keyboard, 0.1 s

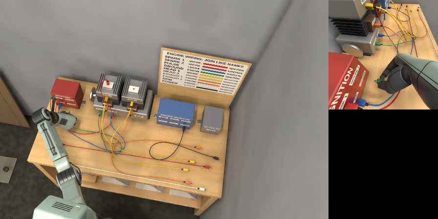R -443 1690 772, -19 80 57, 87 41 -28, 0, tips 19 43 149, 22 69 151, 8 54 76, -14 51 68. Base. Camera 1746, 5 90 44, 100 -6 0

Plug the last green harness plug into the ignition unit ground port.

> d1 w5
